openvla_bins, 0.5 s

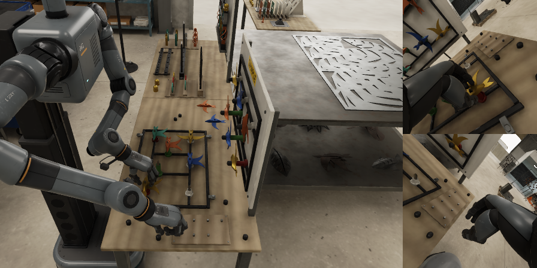R -98 290 892, -2 78 62, 98 -10 15, 26, tips 16 25 124, 25 68 125, 6 68 124, -13 40 66. L -215 184 1132, 5 79 62, -100 2 5, 28, tips 17 -24 123, 25 -69 125, 6 -68 125, -13 -41 58. Base. Camera 913, 4 -79 -62

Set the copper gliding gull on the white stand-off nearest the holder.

128 128 128 128 128 128 71 128 128 128 128 128 128 128 128 128 128 128 128 132 107 123 128 124 125 75 128 127 128 128 128 128 128 128 128 128 129 131 128 128 128
